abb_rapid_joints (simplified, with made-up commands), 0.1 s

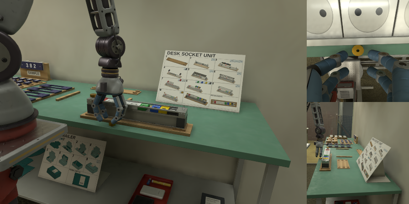R joints 33 22 144 -8 17 64, 544 -178 41, -7 0 -100, 0 -100 0, 36, tips 18 -25 146, 18 26 146, -18 25 147, -18 -26 147. Torso joints 392. Base. Camera -63 -524 322, 91 27 -30, 30 -95 4
MoveAbsJ [33.2,22.5,144.0,-7.6,17.0,64.2], v10, fine, tool0;
g_MoveTo 35.7;
Set_thumb [18.2,-25.5,146.4];
Set_index [18.4,26.2,146.3];
Set_middle [-18.4,25.3,146.8];
Set_ring [-18.4,-26.0,146.9];
Set_torso [391.6];
Set_base [0.0,0.0,0.0];

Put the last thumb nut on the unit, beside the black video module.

MoveAbsJ [33.2,25.3,144.1,-8.9,14.1,66.1], v150, fine, tool0;
Set_thumb [18.2,-26.2,146.6];
Set_index [18.4,25.9,146.0];
Set_middle [-18.4,25.6,146.9];
Set_ring [-18.4,-25.4,146.9];
Set_base [0.0,-0.2,0.0];
